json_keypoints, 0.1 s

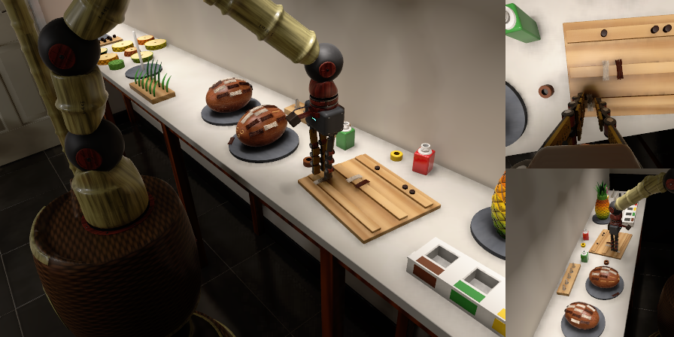R 530 -178 905, 1 3 -100, 0 -100 -3, 22. Base. Camera 48 -921 1510, 30 77 -55, 90 -43 -11
{"arm": {"points": [529.2, -181.3, 1024.8, 530.2, -157.5, 905.3, 530.2, -199.1, 904.3]}, "base": [0.0, 0.0, 0.000]}

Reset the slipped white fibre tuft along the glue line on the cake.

{"arm": {"points": [520.3, -182.9, 1024.9, 521.1, -157.4, 905.8, 521.9, -199.1, 904.1]}}
